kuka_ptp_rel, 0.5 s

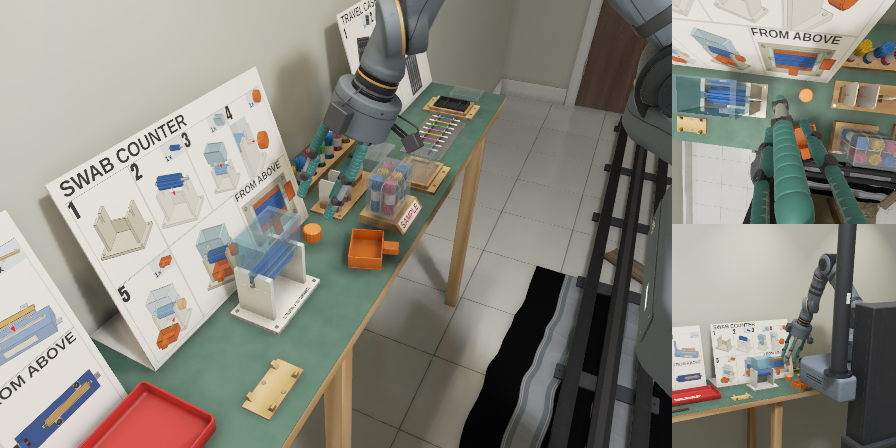R joints 45 -46 39 114 50 15 -103, 613 -56 132, 33 18 -93, 73 -67 13, 54. Torso joints 819. Camera 250 584 636, 37 -70 -61, -89 -46 -1

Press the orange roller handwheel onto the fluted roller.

PTP_REL {A1 34.68, A2 -30.87, A3 22.14, A4 -27.80, A5 21.45, A6 6.01, A7 -35.03}
